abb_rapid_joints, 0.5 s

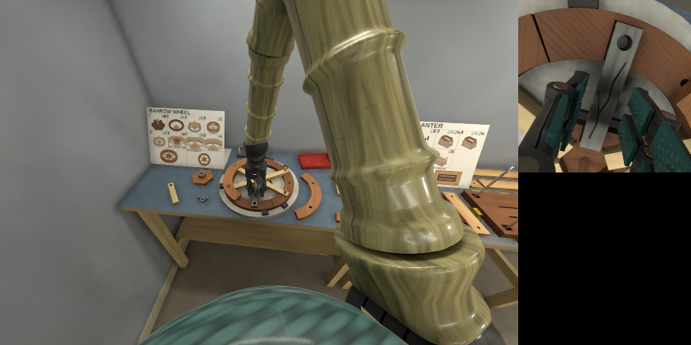R joints 141 0 -2 122 4 -19 25, 616 -243 48, -1 0 -100, 51 86 0, 42. Torso joints 649. Base. Head -24 43. Camera 127 -35 645, 67 -30 -68, -41 -91 0
MoveAbsJ [141.1,0.4,-2.4,121.9,3.9,-19.5,25.1], vmax, fine, tool0;
g_MoveTo 42.5;
Set_torso [649.3];
Set_base [0.0,0.0,0.0];
Set_head [-24.3,42.9];

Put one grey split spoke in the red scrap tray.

MoveAbsJ [139.4,0.4,-2.3,121.7,4.0,-17.8,25.1], vmax, fine, tool0;
